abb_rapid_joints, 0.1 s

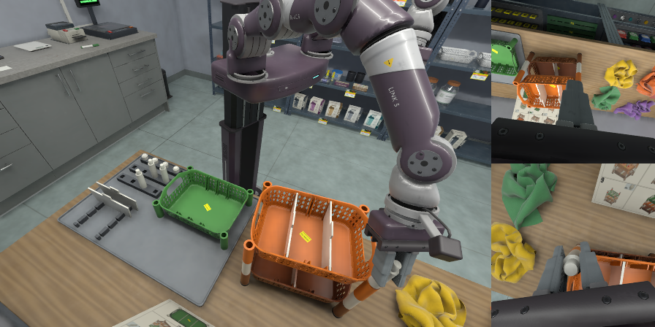R joints 13 62 2 68 -25 28 -131, 640 -364 274, 31 -27 -91, -67 -75 0, 22. L joints -20 4 29 101 28 36 -71, 416 -5 428, 13 -34 -93, 93 36 0, 0. Torso joints 922. Base. Camera 567 -671 680, -52 51 -68, 67 74 5
T_ROB_R: MoveAbsJ [12.6,62.2,2.0,68.2,-24.8,28.3,-130.8], vmax, fine, tool0;
T_ROB_R: g_MoveTo 21.9;
T_ROB_L: MoveAbsJ [-19.7,3.6,29.2,100.6,28.4,35.7,-71.1], vmax, fine, tool0;
T_ROB_L: g_MoveTo 0.0;
Set_torso [921.5];
Set_base [0.0,0.0,0.0];

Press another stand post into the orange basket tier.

T_ROB_R: MoveAbsJ [12.6,63.1,2.1,67.5,-25.1,28.0,-130.5], vmax, fine, tool0;
T_ROB_R: g_MoveTo 0.0;
T_ROB_L: MoveAbsJ [-19.7,3.8,29.2,100.5,28.4,35.7,-71.0], vmax, fine, tool0;
Set_base [0.0,-0.1,0.0];
